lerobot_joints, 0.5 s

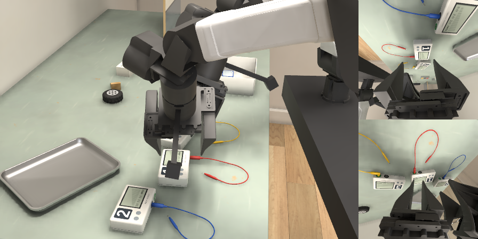R joints 26 12 113 29 84 32, 387 -97 93, 34 28 -90, 3 95 31, 20. L joints 32 38 73 51 63 -53, 444 7 96, -1 -53 -85, 100 2 -3, 75. Camera 430 650 542, 2 -86 -51, -100 -3 1
{"right_j1.pos": 25.7, "right_j2.pos": 12.5, "right_j3.pos": 112.6, "right_j4.pos": 29.3, "right_j5.pos": 84.1, "right_j6.pos": 32.1, "right_grip.pos": 26, "left_j1.pos": 31.8, "left_j2.pos": 38.3, "left_j3.pos": 73.0, "left_j4.pos": 51.1, "left_j5.pos": 62.8, "left_j6.pos": -52.6, "left_grip.pos": 100}

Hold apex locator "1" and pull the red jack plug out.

{"right_j1.pos": 25.7, "right_j2.pos": 12.9, "right_j3.pos": 113.2, "right_j4.pos": 27.5, "right_j5.pos": 83.9, "right_j6.pos": 32.2, "right_grip.pos": 26, "left_j1.pos": 31.4, "left_j2.pos": 39.8, "left_j3.pos": 71.5, "left_j4.pos": 51.5, "left_j5.pos": 61.5, "left_j6.pos": -55.5, "left_grip.pos": 100}
